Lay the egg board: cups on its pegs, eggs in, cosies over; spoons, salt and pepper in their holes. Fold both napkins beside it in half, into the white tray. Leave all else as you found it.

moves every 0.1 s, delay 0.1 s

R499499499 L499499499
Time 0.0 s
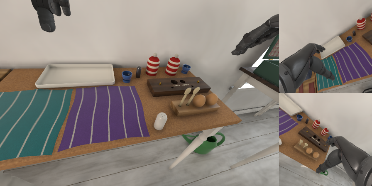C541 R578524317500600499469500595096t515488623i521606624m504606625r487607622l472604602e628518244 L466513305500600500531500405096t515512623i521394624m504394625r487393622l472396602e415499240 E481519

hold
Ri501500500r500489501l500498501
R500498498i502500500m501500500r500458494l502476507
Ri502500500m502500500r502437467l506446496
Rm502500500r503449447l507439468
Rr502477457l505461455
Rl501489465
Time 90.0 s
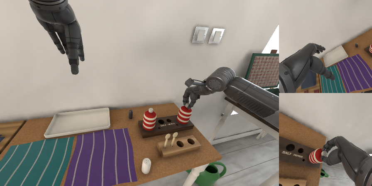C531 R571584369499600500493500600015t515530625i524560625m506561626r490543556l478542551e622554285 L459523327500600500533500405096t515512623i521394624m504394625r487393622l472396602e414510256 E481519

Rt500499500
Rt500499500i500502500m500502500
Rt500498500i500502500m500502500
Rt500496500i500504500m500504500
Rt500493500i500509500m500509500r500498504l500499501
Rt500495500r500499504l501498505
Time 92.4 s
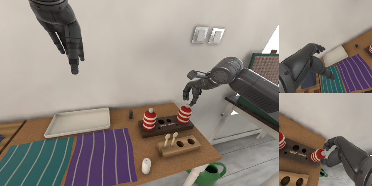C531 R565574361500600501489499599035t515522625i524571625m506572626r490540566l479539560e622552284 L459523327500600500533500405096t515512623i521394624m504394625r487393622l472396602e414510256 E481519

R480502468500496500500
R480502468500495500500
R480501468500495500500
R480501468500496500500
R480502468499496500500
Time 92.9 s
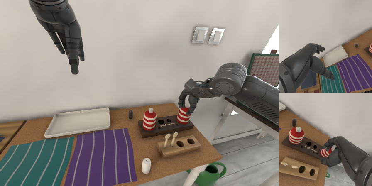C531 R556575345500600501482499598035t515522625i524571625m506572626r490540566l479539560e624553281 L459523327500600500533500405096t515512623i521394624m504394625r487393622l472396602e414510257 E481519

R480502468499495500500
R480503469499495500500
R481507470500495500500
R483514474500496500500
R488521481
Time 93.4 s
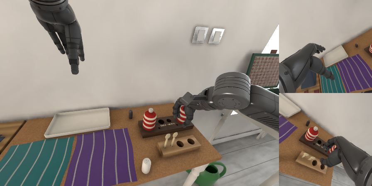C531 R546579331500600501474499597035t515522625i524571625m506572626r490540566l479539560e625553281 L459523327500600500533500405096t515512623i521394624m504394625r487393622l472396602e414510257 E481519

R493525489
R496525495
R499522497
R499516498
R500511499
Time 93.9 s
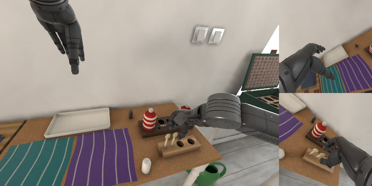C531 R545591328500600501474499597035t515522625i524571625m506572626r490540566l479539560e626556279 L459523327500600500533500405096t515512623i521394624m504394625r487393622l472396602e414511257 E481519

R499505499
hold
hold
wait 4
Rt500506500i500495500m500494500
R500499499
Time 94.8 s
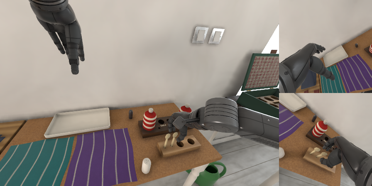C531 R544593328500600501474499597033t515523625i524570625m506571626r490540566l479539560e626556279 L459523327500600500533500405096t515512623i521394624m504394625r487393622l472396602e414511257 E481519

Rt500506500i500495500m500494500
Rt500505500i500495500m500494499
Rt500505500i500495500m500494500
Rt500505500i500494500m500494500
Rt500505500i500494500m500495500
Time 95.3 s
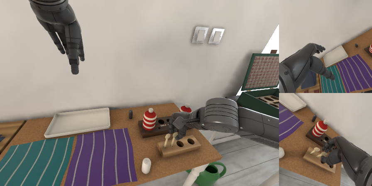C531 R545593328500600501474499597014t515532625i524562626m506561626r490540566l479539560e626556279 L459523327500600500533500405096t515512623i521394624m504394625r487393622l472396602e414511257 E481519

Rt500505500i500494500m500494500
Rt500505500i500494500m500494500
Rt500506500i500494500m500494500
Rt500504500i500494500m500495500
Rt500505498i499498499m500498498r500500499l500500499
